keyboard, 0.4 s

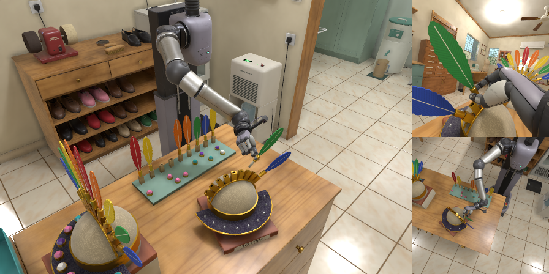R 162 633 760, 41 53 -74, -48 -57 -67, 4, tips 13 26 104, 14 48 105, 6 38 53, -8 36 47. Base. Camera 839, -1 58 81, 100 1 0

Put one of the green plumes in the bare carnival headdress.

> d12 f4 s6 k1 j1 x4
